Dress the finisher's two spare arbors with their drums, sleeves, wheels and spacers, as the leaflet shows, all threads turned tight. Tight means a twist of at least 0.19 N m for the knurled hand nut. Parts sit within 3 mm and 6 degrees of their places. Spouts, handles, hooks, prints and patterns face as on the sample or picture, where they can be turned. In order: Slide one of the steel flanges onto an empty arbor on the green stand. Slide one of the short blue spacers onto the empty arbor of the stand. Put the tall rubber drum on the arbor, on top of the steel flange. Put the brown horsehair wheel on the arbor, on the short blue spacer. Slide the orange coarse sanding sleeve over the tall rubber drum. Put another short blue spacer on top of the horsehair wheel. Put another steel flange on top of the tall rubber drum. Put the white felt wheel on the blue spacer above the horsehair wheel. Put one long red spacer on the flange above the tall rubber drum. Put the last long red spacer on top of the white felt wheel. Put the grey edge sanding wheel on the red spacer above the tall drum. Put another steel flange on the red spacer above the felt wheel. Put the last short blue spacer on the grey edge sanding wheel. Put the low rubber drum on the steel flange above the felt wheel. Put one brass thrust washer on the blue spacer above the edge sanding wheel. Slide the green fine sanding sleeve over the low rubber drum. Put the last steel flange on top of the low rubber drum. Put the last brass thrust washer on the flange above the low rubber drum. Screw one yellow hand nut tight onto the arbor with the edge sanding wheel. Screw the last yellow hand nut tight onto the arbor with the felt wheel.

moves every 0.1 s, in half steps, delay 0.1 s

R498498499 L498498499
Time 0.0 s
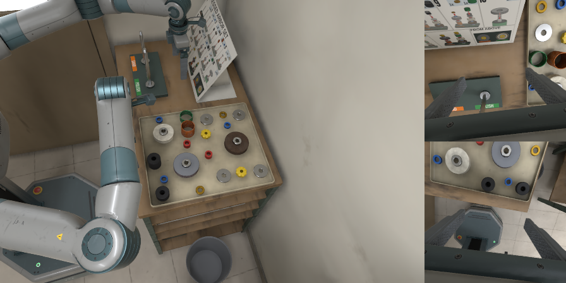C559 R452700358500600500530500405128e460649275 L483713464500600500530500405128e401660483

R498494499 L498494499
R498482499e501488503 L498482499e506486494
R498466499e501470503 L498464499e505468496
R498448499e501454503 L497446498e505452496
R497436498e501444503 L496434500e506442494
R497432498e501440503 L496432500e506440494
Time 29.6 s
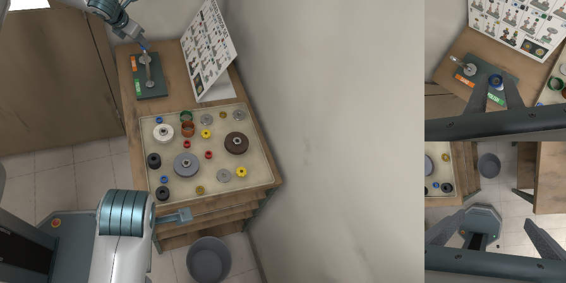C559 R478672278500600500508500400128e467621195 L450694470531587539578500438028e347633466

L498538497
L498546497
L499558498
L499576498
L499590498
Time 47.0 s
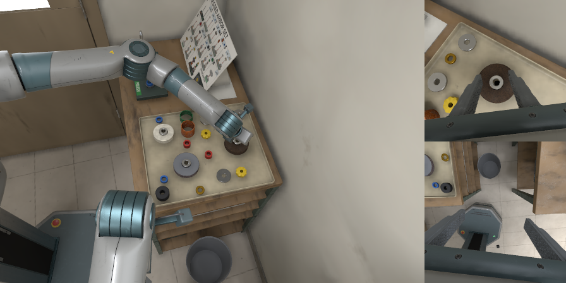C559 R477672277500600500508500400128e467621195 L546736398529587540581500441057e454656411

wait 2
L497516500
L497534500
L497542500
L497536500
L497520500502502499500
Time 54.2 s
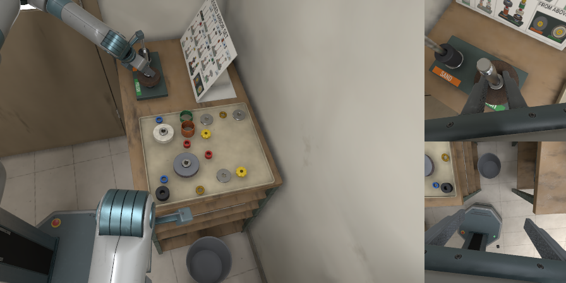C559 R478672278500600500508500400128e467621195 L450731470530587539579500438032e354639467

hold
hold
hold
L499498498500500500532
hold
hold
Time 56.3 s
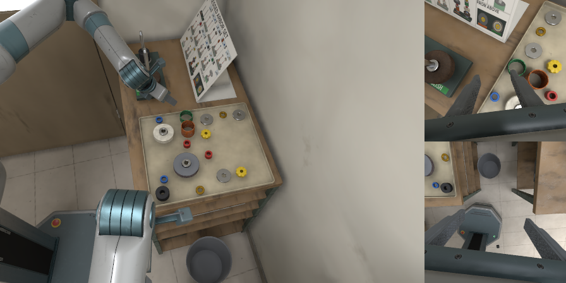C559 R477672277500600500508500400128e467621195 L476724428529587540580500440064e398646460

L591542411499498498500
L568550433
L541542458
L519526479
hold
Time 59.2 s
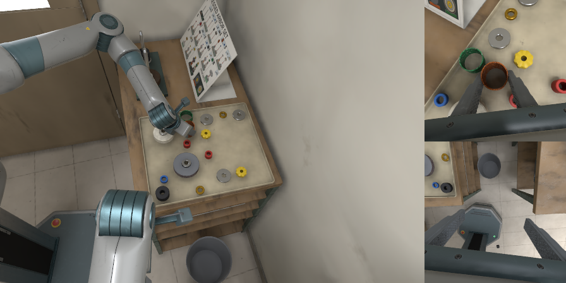C559 R477672277500600500508500400128e467621195 L494747410529587540581500441052e423661445

L497400500e498450514
L492370506e493438517
L485350521e478426528
L474346539e458426538
L460354561
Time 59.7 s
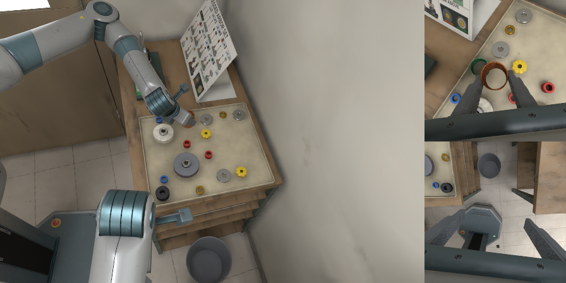C559 R478672277500600500508500400128e467621195 L494727411530587540580500441052e420651448

L450366581
L440382598501500502500
L434396610
L428410619
L424420624502502499500
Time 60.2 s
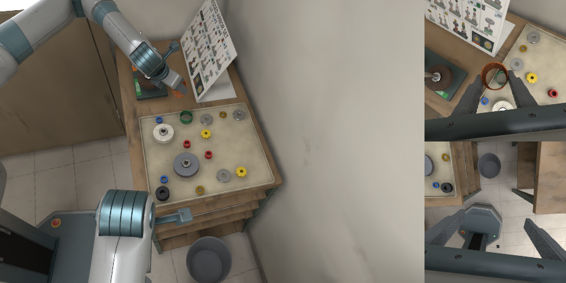C559 R477672277500600500508500400128e467621195 L484700428530587540580500440052e402639459

L420432628
L418440632
L417452634
L417460637
L417470637
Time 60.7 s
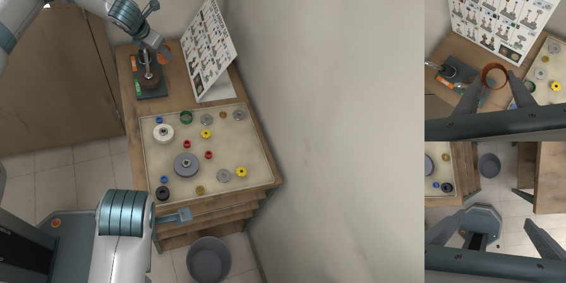C559 R477672278500600500508500400128e467621195 L468687456530587539580500439052e371636467

L415478638
L413490639501502502500
Re502502503 L413502639e400510488
L417522637
L423542625502500499500
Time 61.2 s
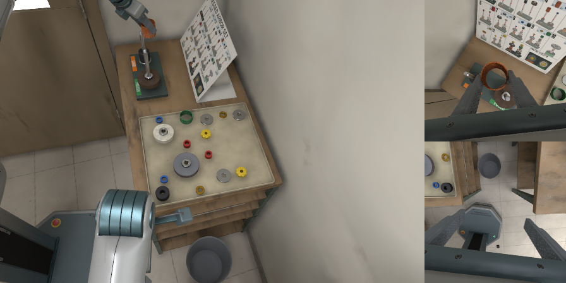C559 R477672277500600500508500400128e467621195 L450683485530587539579500439052e346636466

L441558595
L459562562
L480544530
L490522510
L496506501
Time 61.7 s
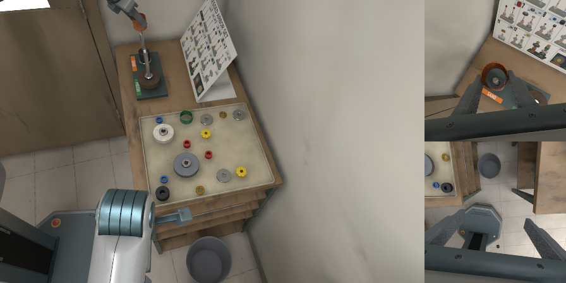C559 R477672278500600500508500400128e467622195 L439694504530587539579500439052e334637464

hold
hold
L499522498
L499548498
L500578497e510506500
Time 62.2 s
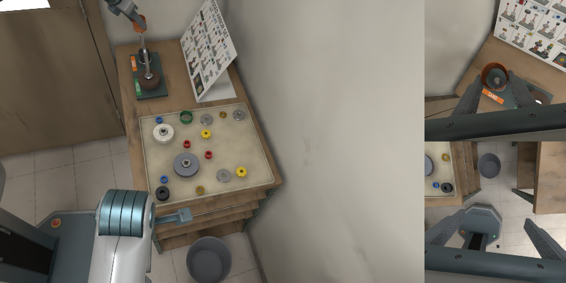C559 R477672277500600500508500400128e467622195 L439697505530587540579500439052e334637464

L499596496e513508501
L498604497
L498602497
L496588498
L495568496
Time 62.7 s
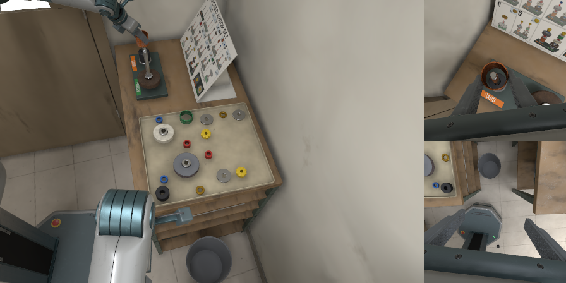C559 R477672278500600500508500400128e467622195 L439718505530587540579500439052e337638464

L498538497
hold
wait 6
L499496498
hold
hold
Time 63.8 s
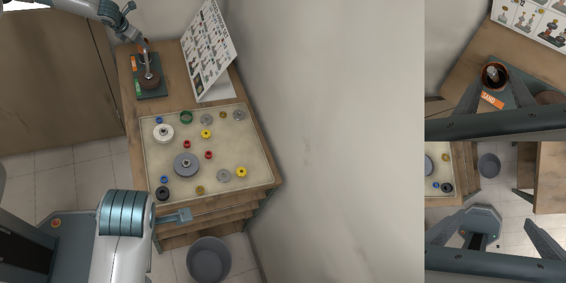C559 R477672277500600500508500400128e467622195 L439725505530587540579500439052e339638465

L499502498497500500500
L498508497
L498514497
L498518497
L498524497
L498534497
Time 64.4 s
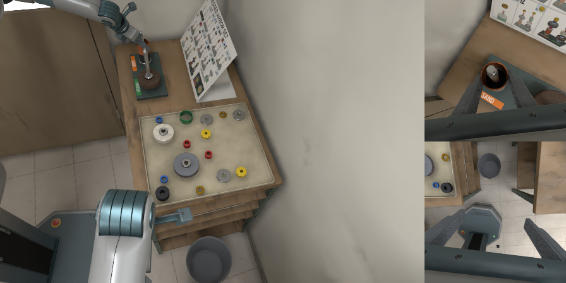C559 R477672277500600500508500400128e467622195 L439727505531587539579499439053e339638465

L498546497
L498558497
L499554498
L498546497498502501500
L498542497
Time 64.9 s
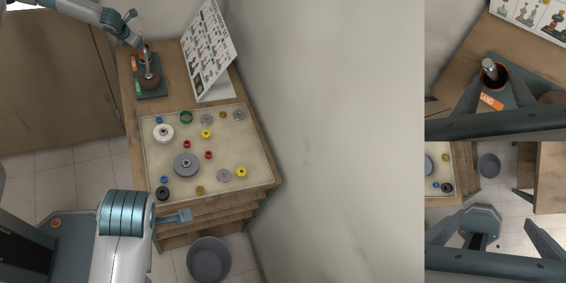C559 R478672278500600500508500400128e467622195 L439734505530587539579500439054e342638465

L497540500
L499530498
hold
L497508500
L497500500
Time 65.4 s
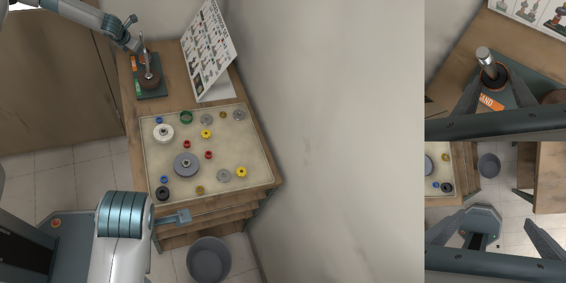C559 R477672277500600500508500400128e467622195 L439739504532586540579500438055e345639466

L496498498
hold
hold
L498498497
hold
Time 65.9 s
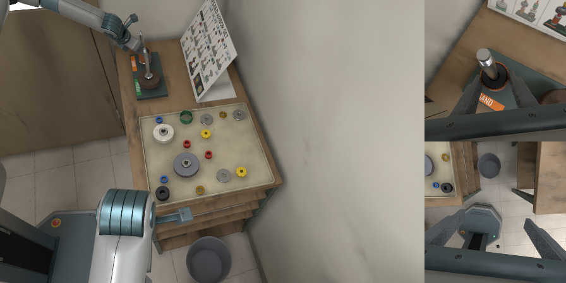C559 R478672278500600500508500400128e467622195 L439739505531587539579499438055e344639466

hold
L499498498500500500510
L499498498500500500508
hold
L499496498
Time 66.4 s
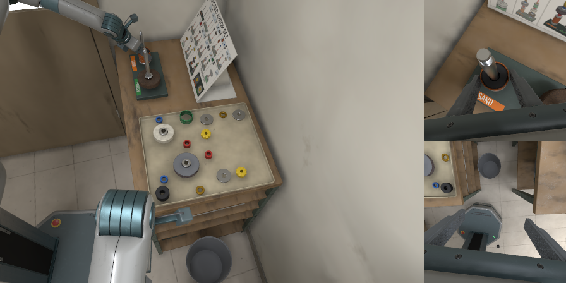C559 R477672278500600500508500400128e467622195 L439739505531587539579500438063e344639466

L499478498
L499450498501500502500e484504495
L499412498
L499376498
L497350500
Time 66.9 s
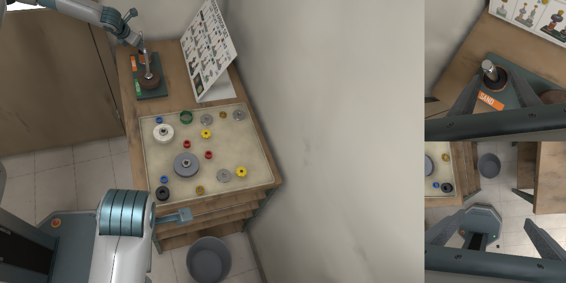C559 R478672278500600500508500400128e467622195 L439730505530587539579500438063e342639465

L498338497
L502336489e481500494
L512340472500504500500e497504500
L525362440500512500500
L543396402500520500500
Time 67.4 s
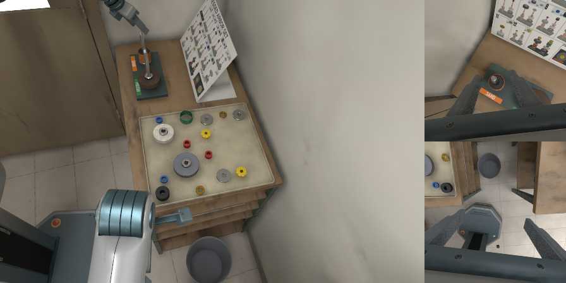C559 R477672277500600500508500400128e467622195 L440697502531587538578500437063e335638464

L555436371500526500500
L562472354500528500500
L563502345500530500500
L562520344500532500500
L561534342500532500500
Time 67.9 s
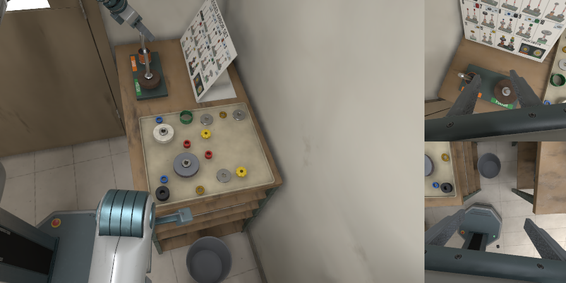C559 R478672277500600500508500400128e467621195 L452688475537587532565501424063e342637465

L558540344500532500500
L555548344497532500500
L553552345497532500500
L552556346497532500500
L549558346500532500500
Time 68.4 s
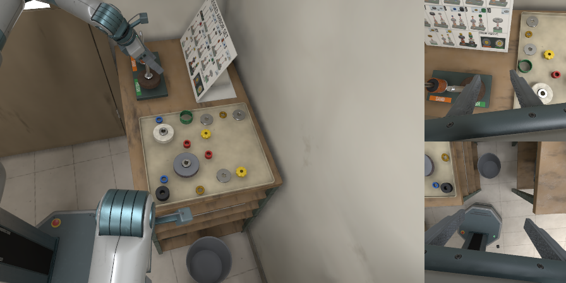C559 R477672277500600500508500400128e467621195 L465697443544587523546501411063e358637467

Re500502500 L547562347500532500500e619512490
L544562347500532500500
L543564348499532498500
L539566346499532498500
L534568347498534501500
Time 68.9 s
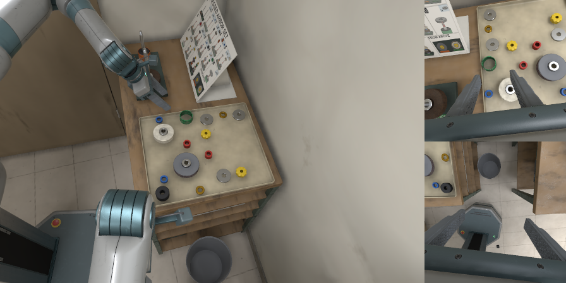C559 R478672277500600500508500400128e467621195 L475711412548587513524501403063e382640465

L530568347498534501500e631538452
L524570346500532500500e629542446
L519570345499532498500e625546437
L508568344499530498500
L497566346499526498500
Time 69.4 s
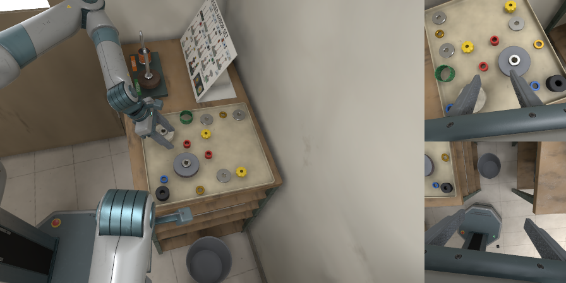C559 R478672277500600500508500400128e467621195 L481726380549587501501501400063e409648455

L481558361500520500500
L468544387
L465526421e551538451
hold
L488502484
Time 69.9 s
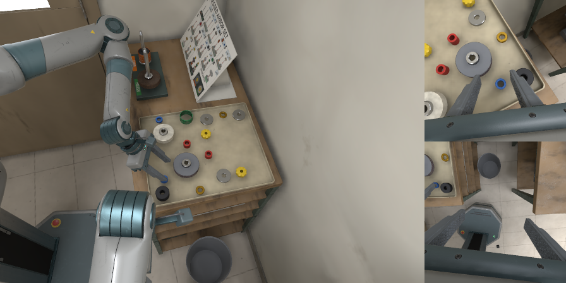C559 R478672277500600500508500400128e467621195 L477736356549587496490501400063e428660441

hold
hold
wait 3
L498500501
hold
hold
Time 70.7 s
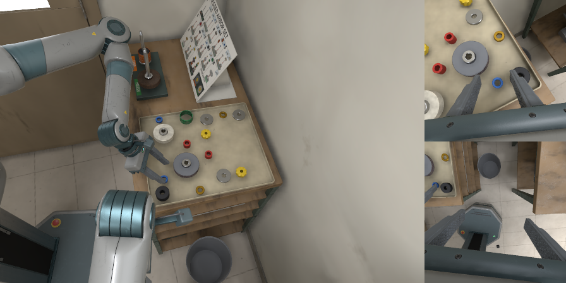C559 R477672277500600500508500400128e467621195 L476737355549587496490501400063e429661439

hold
L499522498499502498476
L498544497497504500500
L498566497
L499570498
L497560500e496532491
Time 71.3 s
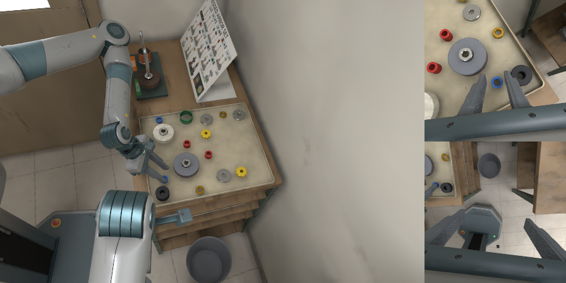C559 R477672277500600500508500400128e467621195 L477743355549587494489500401039e428665440

L497542500e500520493
L497522500
hold
hold
L499498498
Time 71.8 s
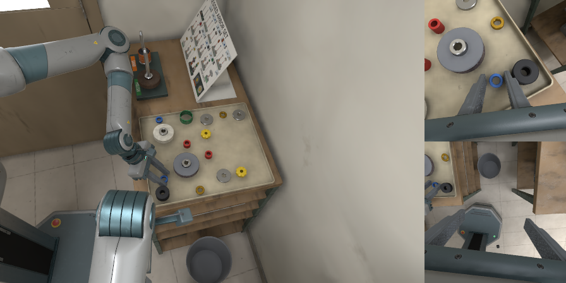C559 R478672277500600500508500400128e467621195 L476752355549587494489500401039e427669439

hold
hold
hold
L499498498500500500482
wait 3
L497500500500500500492
hold
L498494501
L502476503502500499500
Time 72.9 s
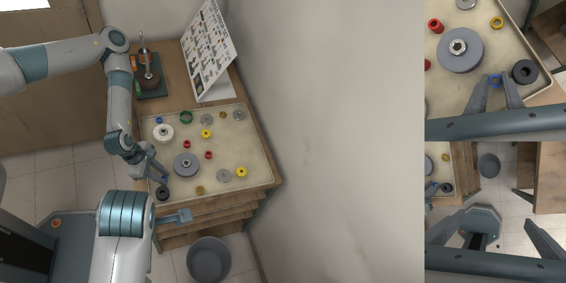C559 R477672277500600500508500400128e467621195 L477752355549587494489499401028e427669438

L511452512502498499500
L535436541502492499500
L560428575502486499500e480436537
L572422606500478500500e467426546
L568416624500470500500e459422549
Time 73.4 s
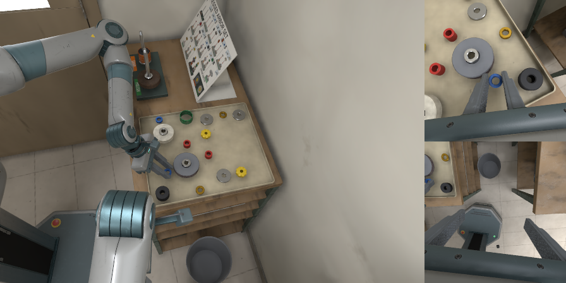C559 R477672277500600500508500400128e467621195 L481743360550587496492500400028e426663442

L551410636500466500500
L534406639502464499500
L513404641502462499500
L498404640502462499500
L482404642500462500500e415446547
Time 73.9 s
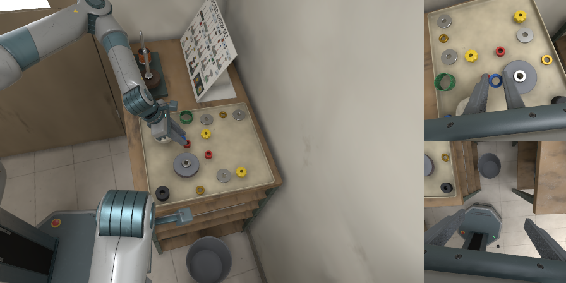C559 R478672277500600500508500400128e467621195 L492725388549587508515500401028e414648453

L471406640500462500500
L458406639500462500500
L447410635503462500500
L437412635503462500500
L430414632503462500500
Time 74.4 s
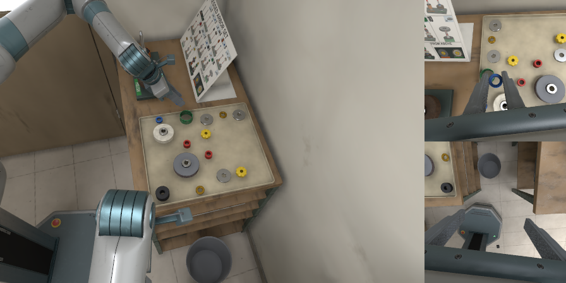C559 R477672277500600500508500400128e467621195 L486706418546587520541500409028e394639462

L422420631500462500500
L415422628500462500500
L408430629500462500500
L402438628501462502500
L396456625501466502500
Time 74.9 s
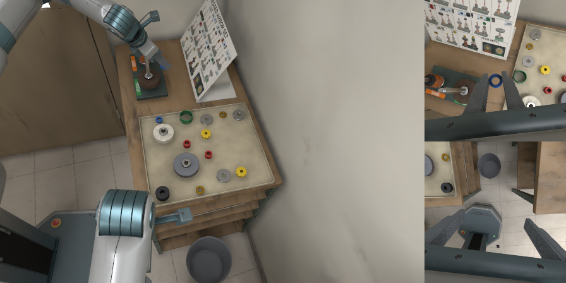C559 R477672278500600500508500400128e467621195 L470689446539587532564499424028e371636467

L395474618503470500500
L414506592502478499500
Re501500502 L439530562e436512494
L466532532
L487520512
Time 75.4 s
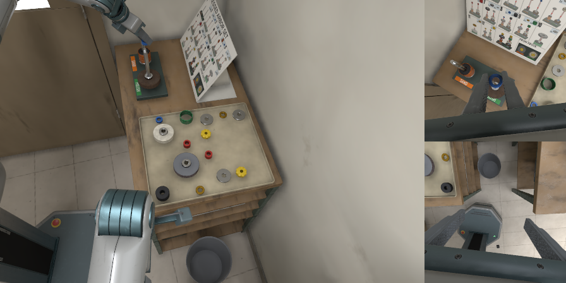C559 R477672278500600500508500400128e467621195 L451686468531587539578500437028e349636466

hold
hold
hold
hold
hold
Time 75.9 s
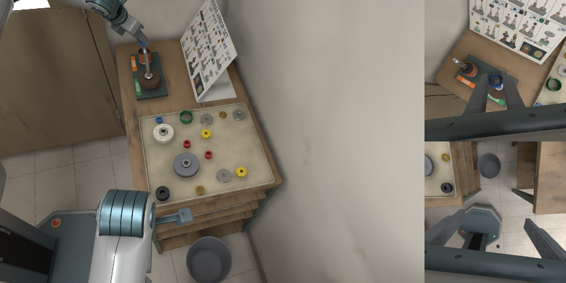C559 R478672277500600500508500400128e467621195 L450689470531586539578500438028e347637466

L498496497
hold
L498496494
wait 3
L499514498498500501500
L497530500
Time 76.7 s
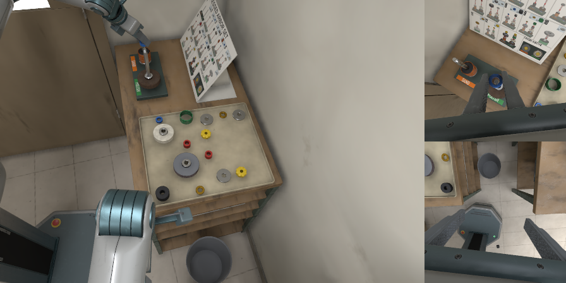C559 R477672277500600500508500400128e467621195 L450689470531586539578500438028e347637466

L497540500
L499540498
L498536497
L498536497
L498542497
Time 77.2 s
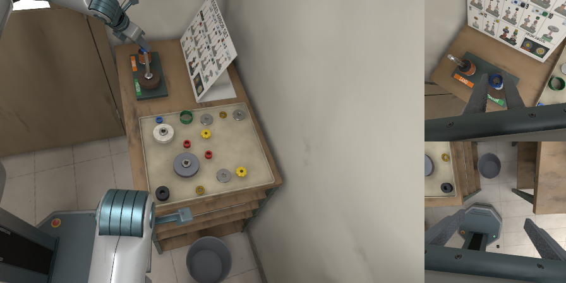C559 R477672278500600500508500400128e467621195 L450697470531587539578500438028e347637466

L498550497
L498568497
L499584498
L498596497500500500500
L498600497
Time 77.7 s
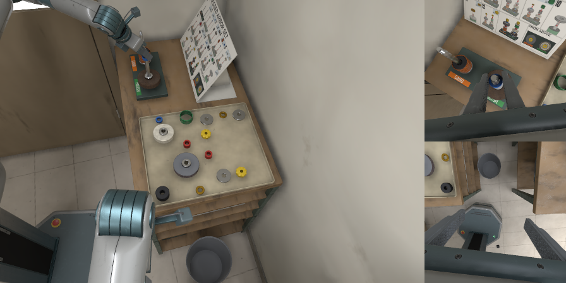C559 R477672277500600500508500400128e467621195 L450709470531587539578500438028e348638466

L496594498
L496584498
L498562497
L498542497
L498520497
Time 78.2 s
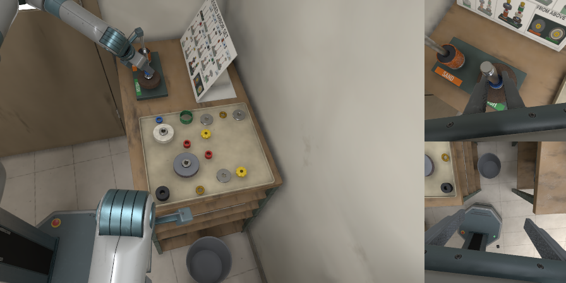C559 R478672278500600500508500400128e467621195 L450728470530587539579500438028e353639467

hold
hold
hold
L499498498500500500539
hold
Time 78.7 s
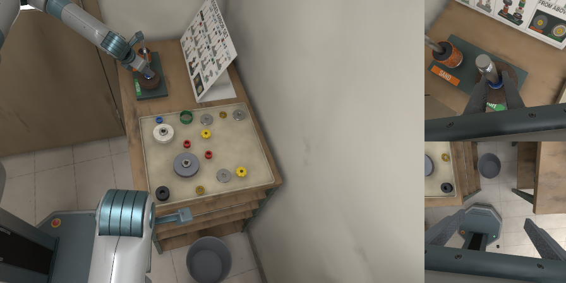C559 R477672277500600500508500400128e467621195 L450731470531587539579500438028e354639467

hold
hold
L495494496
L487480485
L479462468
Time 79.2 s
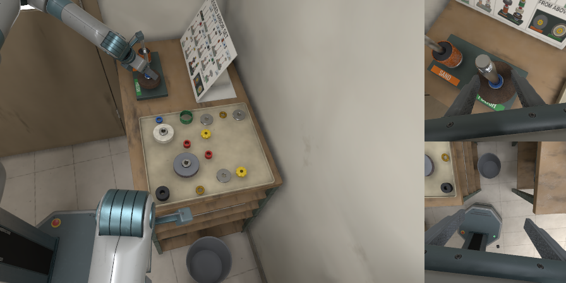C559 R478672278500600500508500400128e467621195 L450731470531587539579500438067e354639467

L485446439
L501440410498500501500
L534454387494498505500
L566472376490498510500
L589488371487498512500e664510495
